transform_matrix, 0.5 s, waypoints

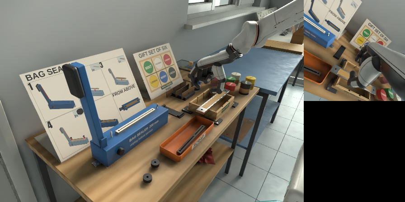R 576 -84 812, 1 0 -100, 100 0 1, 27, tips 24 33 155, 24 101 156, 9 62 105, -14 57 94, -31 55 85. Camera 230 710 1222, 55 -68 -49, -77 -63 2
matrix: 0.003 1.000 0.006 0.576 1.000 -0.003 0.000 -0.084 0.000 0.006 -1.000 0.812; gripper: 0.027; thumb: 0.024 0.033 0.155; index: 0.024 0.101 0.156; middle: 0.009 0.062 0.105; ring: -0.014 0.057 0.094; little: -0.031 0.055 0.085

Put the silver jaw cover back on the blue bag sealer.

matrix: -0.004 1.000 0.006 0.552 1.000 0.004 0.002 -0.152 0.002 0.006 -1.000 0.783; gripper: 0.028; ring: -0.014 0.057 0.093; little: -0.030 0.056 0.084
